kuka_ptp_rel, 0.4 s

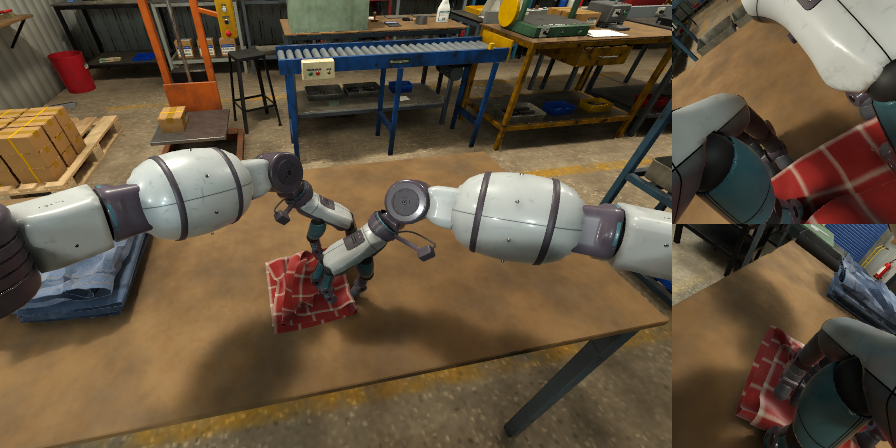R joints 93 53 -82 104 104 -51 -51, 637 -116 24, 0 8 -100, 0 100 8, 31, tips 21 29 154, 30 80 155, 6 81 154. L joints 105 19 -95 75 105 -51 -43, 765 -117 22, 0 4 -100, 0 100 4, 33, tips 22 -33 153, 30 -87 155, 6 -84 154. Torso joints 436. Base. Head -12 41. Camera 218 -17 599, 74 -15 -66, -20 -98 0

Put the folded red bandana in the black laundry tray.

R: PTP_REL {A1 -0.01, A2 -0.32, A3 -0.03, A4 0.06, A5 -0.34, A6 0.13, A7 0.45}
R: GRIP(14.0)
R: SET_thumb({thumb_x -0.6, thumb_y 4.2, thumb_z -0.8})
R: SET_index({index_x 0.0, index_y -7.2, index_z 0.1})
R: SET_middle({middle_x 0.0, middle_y -6.0, middle_z 0.1})
L: PTP_REL {A1 -0.04, A2 0.39, A3 0.10, A4 0.26, A5 -0.02, A6 -0.09, A7 -0.14}
L: GRIP(21.2)
L: SET_thumb({thumb_x -0.6, thumb_y -3.9, thumb_z 0.1})
L: SET_index({index_x 0.0, index_y 4.9, index_z 0.3})
L: SET_middle({middle_x -1.0, middle_y 4.7, middle_z 0.0})
